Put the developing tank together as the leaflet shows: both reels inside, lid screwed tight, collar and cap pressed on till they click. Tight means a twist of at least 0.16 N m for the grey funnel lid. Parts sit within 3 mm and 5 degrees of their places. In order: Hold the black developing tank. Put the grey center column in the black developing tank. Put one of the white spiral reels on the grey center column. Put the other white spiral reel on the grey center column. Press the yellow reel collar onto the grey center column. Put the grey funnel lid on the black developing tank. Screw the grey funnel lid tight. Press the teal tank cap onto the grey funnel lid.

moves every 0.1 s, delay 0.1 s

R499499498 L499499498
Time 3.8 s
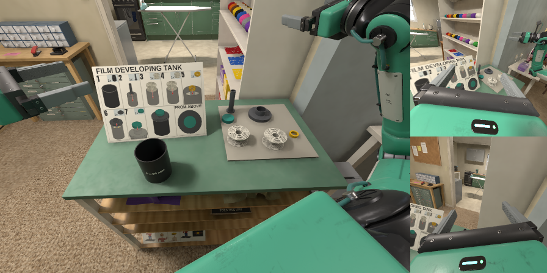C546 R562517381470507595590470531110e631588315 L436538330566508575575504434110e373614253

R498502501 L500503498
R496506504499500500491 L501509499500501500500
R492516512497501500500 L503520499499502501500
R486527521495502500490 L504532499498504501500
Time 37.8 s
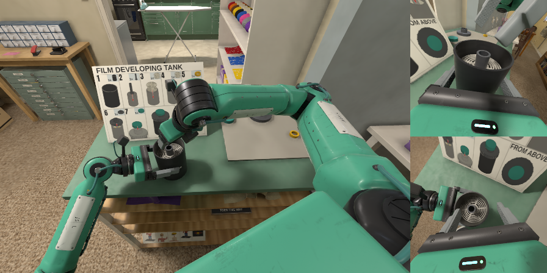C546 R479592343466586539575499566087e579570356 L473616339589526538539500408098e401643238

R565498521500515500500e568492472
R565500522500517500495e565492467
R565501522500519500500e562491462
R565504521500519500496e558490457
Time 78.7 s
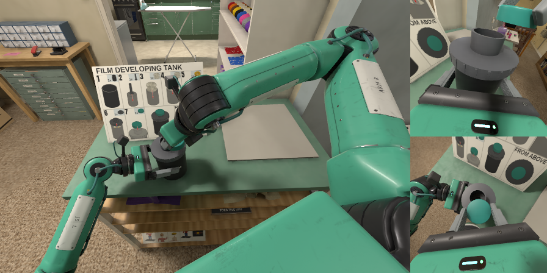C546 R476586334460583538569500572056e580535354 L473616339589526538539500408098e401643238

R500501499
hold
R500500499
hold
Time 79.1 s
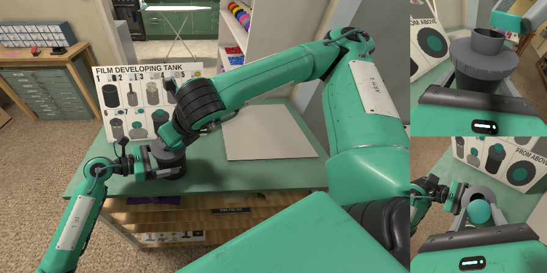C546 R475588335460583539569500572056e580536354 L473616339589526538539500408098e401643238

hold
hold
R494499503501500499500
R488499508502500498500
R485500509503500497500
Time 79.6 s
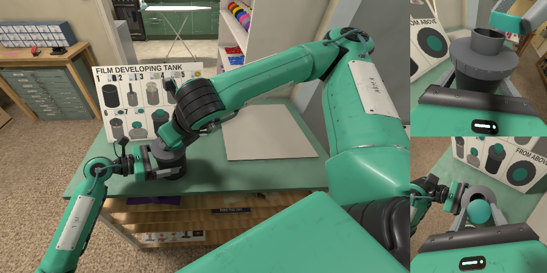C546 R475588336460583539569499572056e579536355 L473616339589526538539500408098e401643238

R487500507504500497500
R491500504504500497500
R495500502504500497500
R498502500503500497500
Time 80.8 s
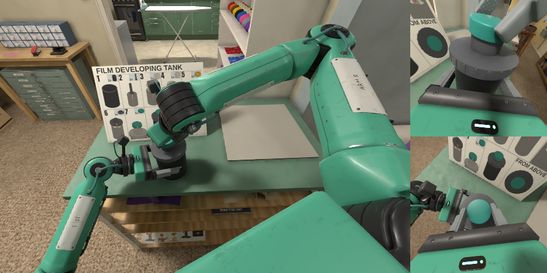C546 R470591340465583544569491572056e572536356 L473616339589526538539500408098e401643238

R500503499494500505500
R500502499497500504500
hold
R500499499500500500500
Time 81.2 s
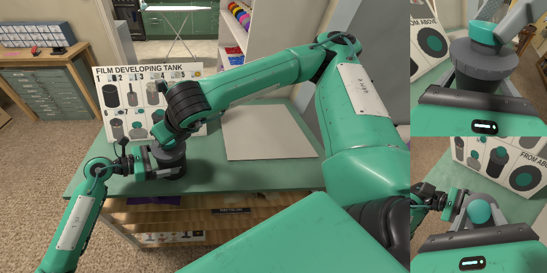C546 R470592340460583539569500572056e576538356 L473616339589526538539500408098e401643238

hold
hold
hold
R500501499
R500503499
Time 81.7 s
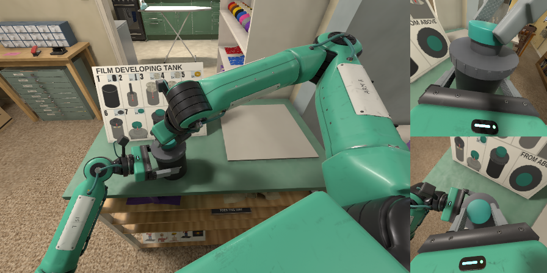C546 R470592340460583539569500572056e576538356 L473616339589526538539500408098e401643238

R500505499
R500504499
R500505499
R500507499
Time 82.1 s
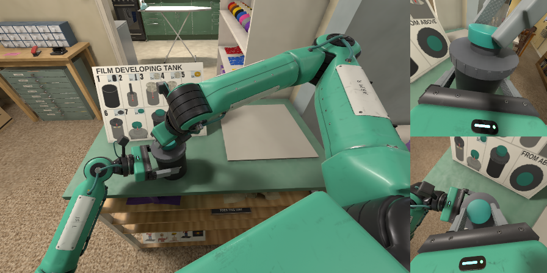C546 R470593340459583539569500572056e576539356 L473616339589526538539500408098e401643238

R500509499
R500510499
R500500499 L500499500500500500500
R500500500499500499500
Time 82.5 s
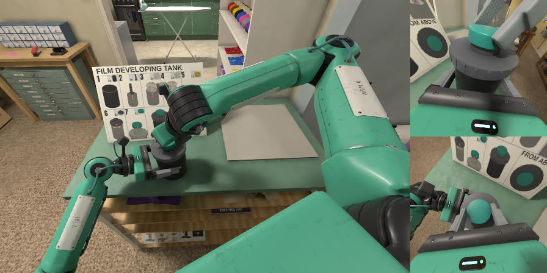C546 R470593340459582539569500572056e576540356 L473616339589526538539500408098e401643239

hold
L500500499
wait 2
R500498499
R500497499
R500497499500500499500
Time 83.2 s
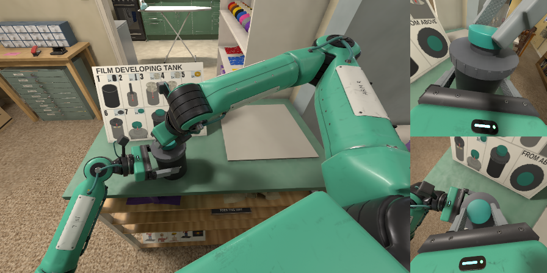C546 R470593340459583538569500573056e576540356 L473616339589526538539500408098e401643238

hold
hold
R501498498
R501499498500500500520 L500500499500500500512
hold
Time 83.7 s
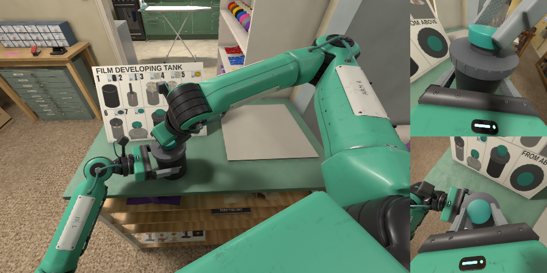C546 R470593340459583538569500573056e576540356 L473616339589525538539500408098e401643238

R500500499
R500500499
L499499498
R500495498 L495498497
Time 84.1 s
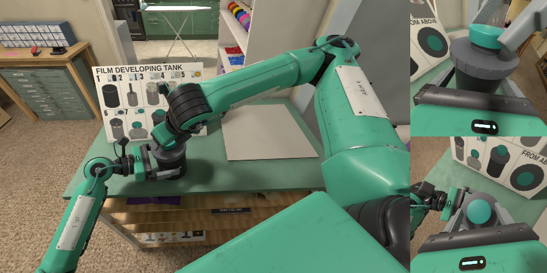C546 R470593340459583538569500573076e576540356 L473616339589526538539499408110e401643238

R501489498 L489497494
R503479495 L479495490
R508471491500500500505 L471494486
R515467484e512480492 L466491484
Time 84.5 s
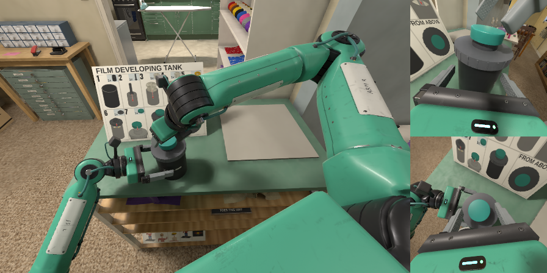C546 R471587339459583538569500573076e577538355 L467615336589526538539499408110e398642236

R522467479500500499506e516478490 L466487484
R523471478 L468483485
R520476480 L472482487
R514483486500500500500 L479485490
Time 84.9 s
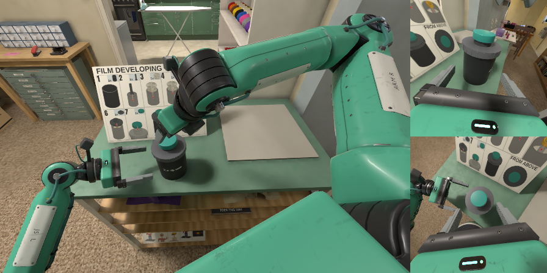C546 R479575331460583538569500573084e583529352 L453610330589525538540499408110e389639230

R509489491 L487490494
R505495495 L494495497
hold
L500499499
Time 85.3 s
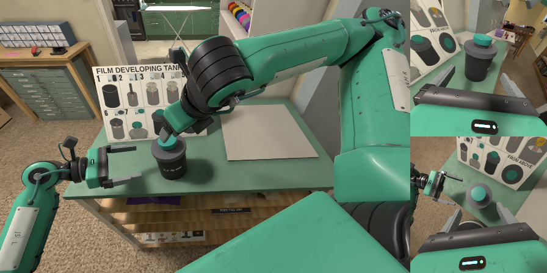C546 R483571328460583538569500573084e586527350 L448606328589525538539499408110e385637228

hold
R500499499
hold
hold
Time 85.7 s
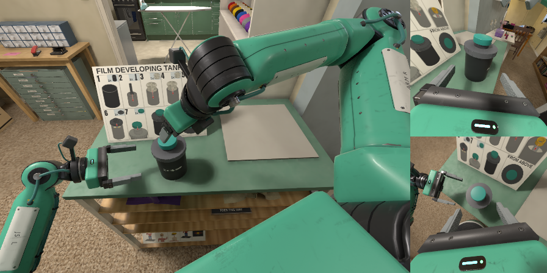C546 R483571328460583538569500573084e586527350 L448606328589525538539499408110e385637228

hold
hold
hold
hold
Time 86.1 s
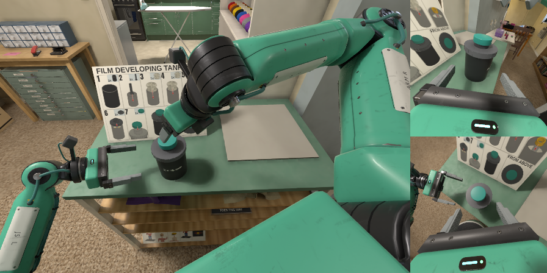C546 R483571328460583538569500573084e586527350 L448606328589525538539499408110e385637228

done
